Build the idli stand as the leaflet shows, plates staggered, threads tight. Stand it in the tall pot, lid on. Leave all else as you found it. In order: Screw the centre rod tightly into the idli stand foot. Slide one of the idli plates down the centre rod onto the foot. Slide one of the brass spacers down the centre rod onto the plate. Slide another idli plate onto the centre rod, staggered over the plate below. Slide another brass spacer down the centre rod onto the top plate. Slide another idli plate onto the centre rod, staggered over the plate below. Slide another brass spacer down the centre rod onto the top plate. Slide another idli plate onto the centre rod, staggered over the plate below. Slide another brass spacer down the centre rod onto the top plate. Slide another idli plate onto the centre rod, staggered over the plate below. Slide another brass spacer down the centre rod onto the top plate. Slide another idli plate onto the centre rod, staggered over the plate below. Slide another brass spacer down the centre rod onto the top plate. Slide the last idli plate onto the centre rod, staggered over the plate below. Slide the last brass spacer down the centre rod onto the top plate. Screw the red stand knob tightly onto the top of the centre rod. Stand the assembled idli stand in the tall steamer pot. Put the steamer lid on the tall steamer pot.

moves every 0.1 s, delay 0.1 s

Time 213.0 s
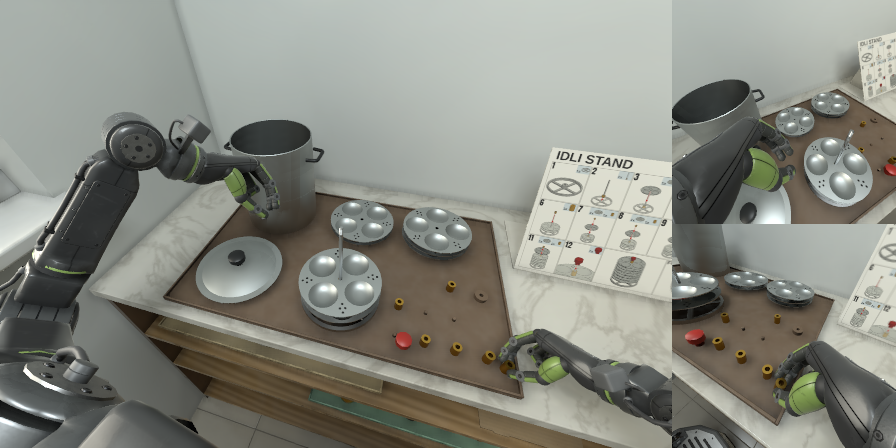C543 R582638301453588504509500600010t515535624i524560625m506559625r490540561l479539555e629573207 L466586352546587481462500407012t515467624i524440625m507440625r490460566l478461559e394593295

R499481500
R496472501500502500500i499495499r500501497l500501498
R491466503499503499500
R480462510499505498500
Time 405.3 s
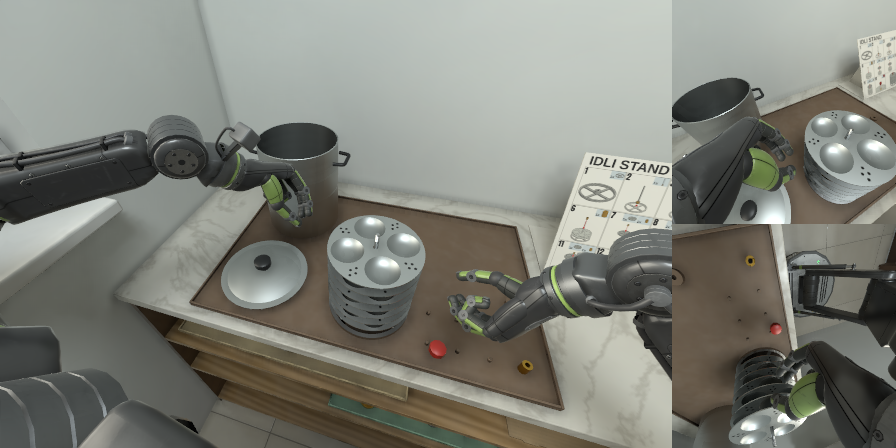C543 R552598315454543578483582445024t515527624i523566625m506566625r490540566l478539559e612596242 L482587349546587481461500408012t515467625i524440625m506440625r490460566l478461559e385550296

R517510492477531512500
R518510493477531512500
R518511493477531512500
R518511494476531511500
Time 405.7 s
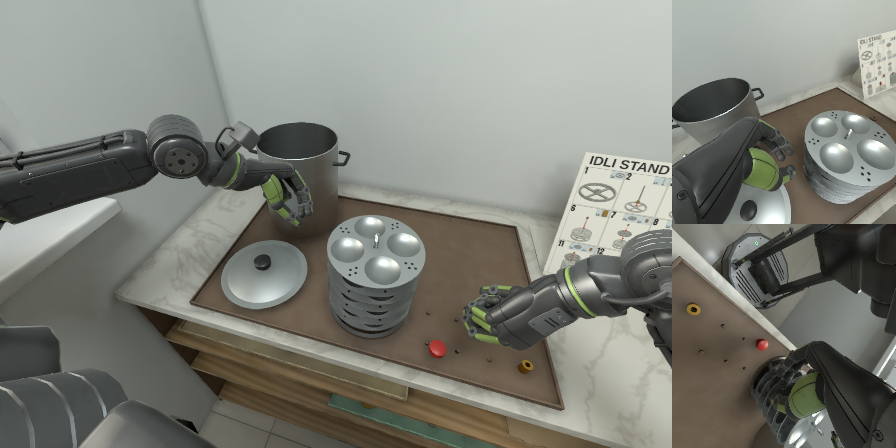C543 R561603311481565574441553439024t515527624i523566625m506566625r490540566l478539559e613598240 L482587349546587481461500408012t515467625i524440625m506440625r490460566l478461559e385550296

R518510494476531511500
R518510494476531511500
R519511495476531510500
R519511495476531510500
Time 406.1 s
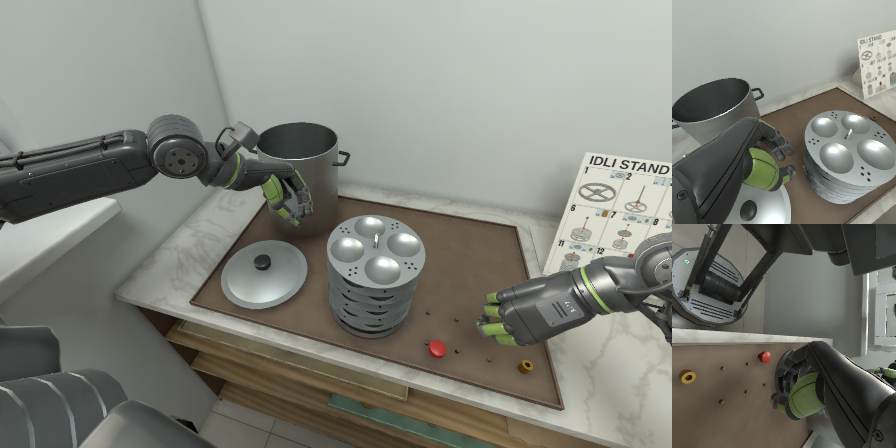C543 R569609308497586551410520461024t515527624i523566625m506566625r490540566l478539559e613598237 L482587349546587481461500408012t515467625i524440625m506440625r490460566l478461559e385550296

R520511495476531510500e500503494
R520511495476530510500e499503495
R520512496475530510500
R521512496475530510500
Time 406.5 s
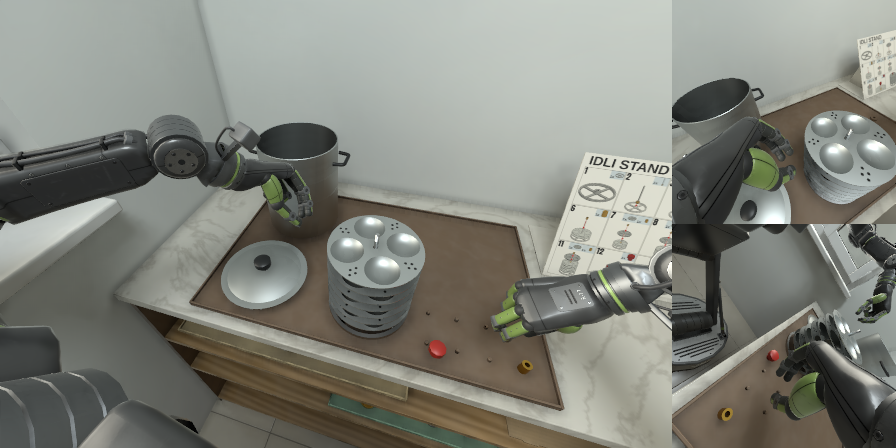C543 R578616305498599516400498504024t515527624i523566625m506566625r490540566l478539559e613599234 L482587349546587481461500408012t515467625i524440625m506440625r490460566l478461559e384550296

R520512495476529510500
R519512495477527509500
R517512496479524508500
R515512497482520507500
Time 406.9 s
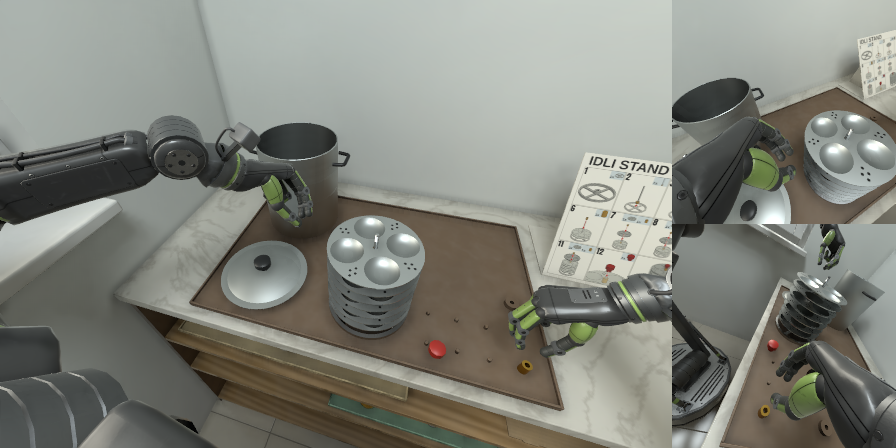C543 R586621302482597482413493549024t515527624i523566625m506566625r490540566l478539559e614600231 L482587348546587481461500408012t515467625i524440625m506440625r490460566l478461559e384550296

R511513497487515505500
R507514497492511503500
R504514498495506501500
R502513498498502500500
